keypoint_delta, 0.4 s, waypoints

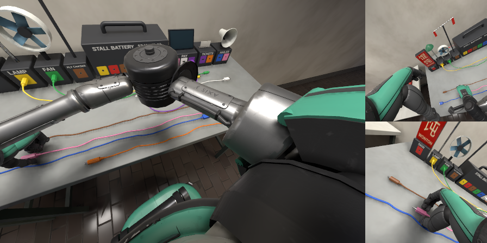R -371 374 111, -10 99 1, -35 -5 94, 18, tips 14 30 124, 24 63 125, 6 63 125, -10 40 66, -21 39 59. L -396 -51 43, 0 100 0, 56 0 -83, 96, tips 15 12 123, 21 -106 124, 4 -106 125, -13 -107 122, -28 -104 102. Base. Head -34 46. Camera 389, 10 82 56, 99 -12 0

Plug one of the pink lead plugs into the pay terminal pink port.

R500505501494500518506501484t501504500i500493500m500492500l501500499 L499500501 B500500500
